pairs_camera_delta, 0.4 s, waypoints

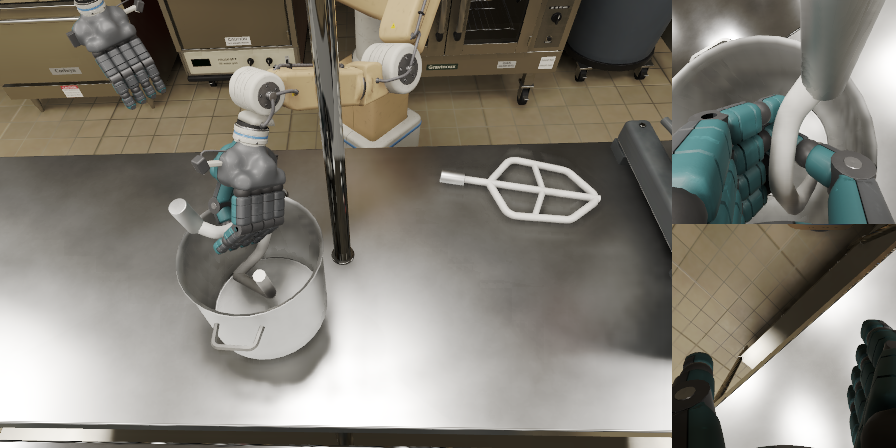R -538 -377 1205, 6 60 80, 69 56 -47, 156, tips 0 -96 181, 43 93 184, 14 93 184, -14 93 184, -43 93 184. L -185 22 875, -20 92 34, -80 -35 48, 0, tips 0 9 177, 43 -5 182, 14 -6 182, -14 -6 182, -43 -5 182. Camera 918, -6 -60 -80

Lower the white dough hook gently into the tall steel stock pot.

R: position x=+0 y=+0 z=+0 | L: position x=+10 y=+42 z=-6 rotation rx=+2.9 ry=-9.4 rz=-10.8 thumb thumb_x=+0 thumb_y=-17 thumb_z=-9 index index_x=+0 index_y=+6 index_z=-3 middle middle_x=+0 middle_y=+8 middle_z=-3 ring ring_x=+0 ring_y=+7 ring_z=-3 little little_x=+0 little_y=+6 little_z=-2
